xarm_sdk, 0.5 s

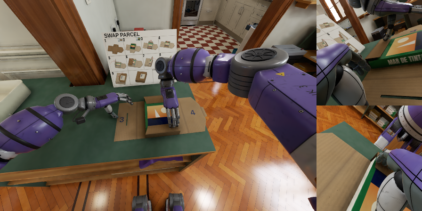R 469 -83 31, -2 -1 -100, -99 -12 2, 96, tips 15 -36 107, 21 128 108, 4 132 107, -12 130 105. L 494 158 35, 9 -42 -90, -57 72 -39, 86, tips 12 6 123, 21 -95 126, 4 -95 126, -13 -96 121. Base. Camera 170 -3 474, 61 -3 -79, -5 -100 0
right.set_servo_cartesian([469.1, -82.9, 31.1, 178.9, -0.6, -82.9])
right.set_gripper_position(850)
right.move_thumb(15.4, -36.0, 106.6)
right.move_index(21.5, 128.2, 108.2)
right.move_middle(4.3, 132.0, 107.4)
right.move_ring(-12.3, 129.8, 105.4)
left.set_servo_cartesian([494.2, 157.8, 34.7, -156.5, -10.1, -145.8])
left.set_gripper_position(763)
left.move_thumb(12.1, 6.2, 123.3)
left.move_index(21.1, -94.7, 125.8)
left.move_middle(3.7, -95.3, 125.6)
left.move_ring(-12.7, -95.7, 121.2)
base.move(0.0, 0.0, 0.0)

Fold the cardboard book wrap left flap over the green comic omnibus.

right.set_servo_cartesian([469.4, -83.0, 25.1, 179.6, -0.8, -83.1])
right.move_thumb(15.4, -33.4, 108.5)
right.move_index(20.9, 127.9, 108.7)
right.move_middle(3.8, 127.1, 110.2)
right.move_ring(-12.2, 129.6, 105.5)
left.set_servo_cartesian([495.1, 142.2, 71.0, -155.8, -10.7, -145.9])
left.set_gripper_position(656)
left.move_thumb(18.4, -3.5, 125.2)
left.move_index(21.1, -94.9, 125.7)
left.move_middle(3.7, -95.4, 125.6)
left.move_ring(-12.7, -95.5, 121.3)
base.move(0.0, -0.1, 0.0)
